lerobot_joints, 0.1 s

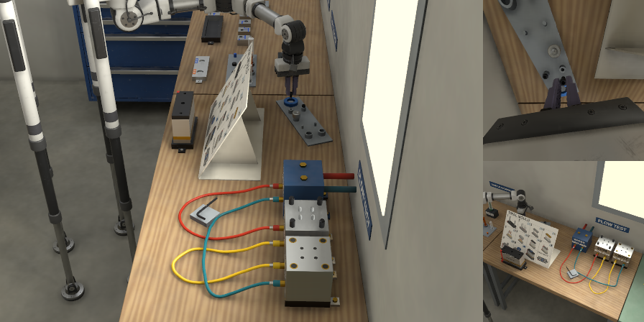R joints 2 94 92 74 85 90 21, 715 -391 94, 0 0 -100, -99 14 0, 12. Torso joints 663. Base. Camera -67 -2181 1230, 25 76 -59, 95 -32 -1
{"j1.pos": 2.3, "j2.pos": 94.2, "j3.pos": 91.8, "j4.pos": 74.3, "j5.pos": 85.4, "j6.pos": 89.6, "j7.pos": 21.5, "grip.pos": 11, "t1.pos": 662.9, "forward.pos": 0.0, "left.pos": 0.0, "turn_left.pos": 0.0}

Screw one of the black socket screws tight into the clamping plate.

{"j1.pos": 2.1, "j2.pos": 98.5, "j3.pos": 89.0, "j4.pos": 74.9, "j5.pos": 81.8, "j6.pos": 93.4, "j7.pos": 12.8, "grip.pos": 0, "t1.pos": 662.9, "forward.pos": -0.1, "left.pos": -0.2, "turn_left.pos": 0.0}
